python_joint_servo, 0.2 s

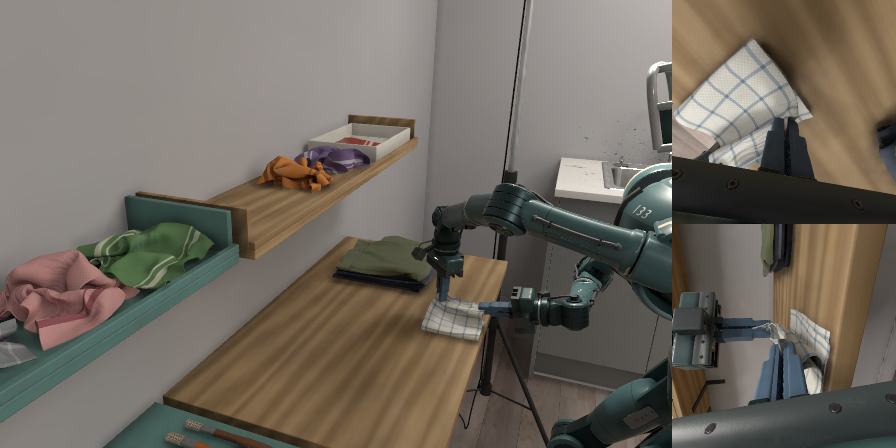R joints 23 25 -81 119 -53 -88 -23, 411 -55 848, 98 -4 -17, -18 -26 -95, 3. L joints 102 -6 -125 61 -59 66 97, 516 -49 863, 0 -1 -100, 65 -76 0, 3. Torso joints 354. Base. Camera 242 1232 1509, 38 -86 -33, -91 -41 1
right.servo_j([0.407, 0.445, -1.413, 2.081, -0.917, -1.532, -0.397])
right.gripper.move(0.003)
left.servo_j([1.783, -0.113, -2.174, 1.066, -1.038, 1.154, 1.701])
left.gripper.move(0.003)
torso.move(0.354)
base.move(0.000, 0.000, 0.000)

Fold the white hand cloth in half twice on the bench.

right.servo_j([0.448, 0.404, -1.432, 2.122, -0.895, -1.580, -0.585])
right.gripper.move(0.000)
left.servo_j([1.841, -0.056, -2.154, 1.147, -1.038, 1.168, 1.666])
left.gripper.move(0.000)
